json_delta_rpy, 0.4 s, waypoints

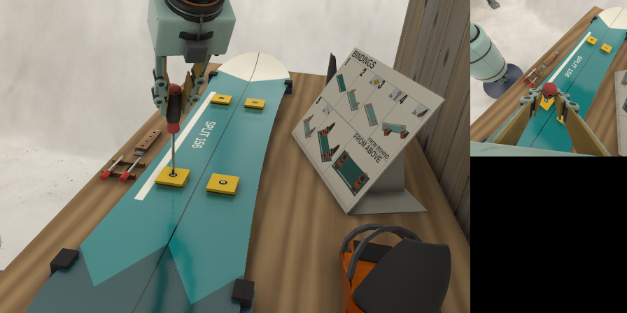R 12 -621 187, 46 25 -85, 48 -88 0, 32. Base. Camera -765 -834 483, 88 10 -46, 14 -99 7

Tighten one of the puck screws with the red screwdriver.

{"arm": {"position": {"x": 3.3, "y": 2.2, "z": 0.9}, "rotation": {"roll": -8.3, "pitch": 13.6, "yaw": -0.9}, "grip": 0.13}, "base": {"forward": 0.1, "left": 0.6, "turn_left": 0.0}}
